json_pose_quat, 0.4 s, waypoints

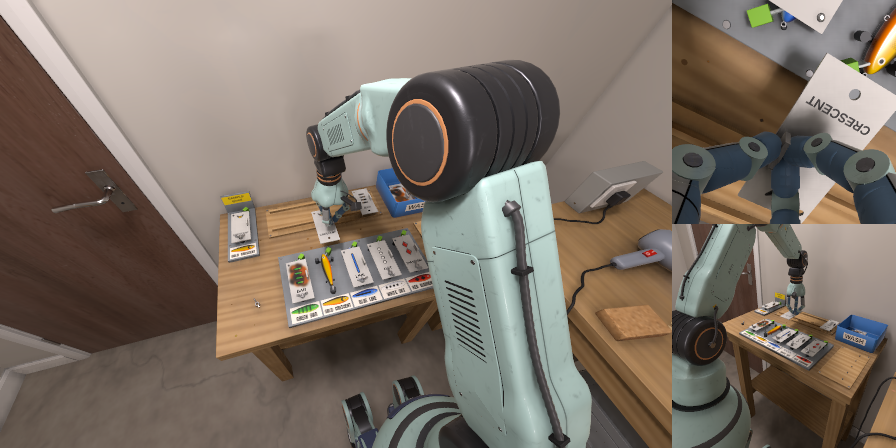R 507 73 80, -1 -1 -100, 1 100 -1, 1, tips 0 -10 146, 5 5 145, -6 5 145. Base. Head -16 50. Camera 49 189 621, 62 -18 -77, -28 -96 0
{"arm": {"position": [0.507, 0.073, 0.080], "rotation": [0.004, -0.004, -1.000, 0.004], "gripper": 0.001, "thumb": [0.000, -0.010, 0.146], "index": [0.005, 0.005, 0.145], "middle": [-0.006, 0.005, 0.145]}, "base": [0.000, 0.000, 0.000], "head": [-0.279, 0.872]}

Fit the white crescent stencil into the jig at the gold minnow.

{"arm": {"position": [0.408, 0.091, 0.080], "rotation": [-0.001, -0.004, -1.000, 0.002], "gripper": 0.000, "thumb": [0.000, 0.002, 0.140], "index": [-0.009, -0.005, 0.136], "middle": [0.005, -0.004, 0.137]}, "head": [-0.281, 0.870]}
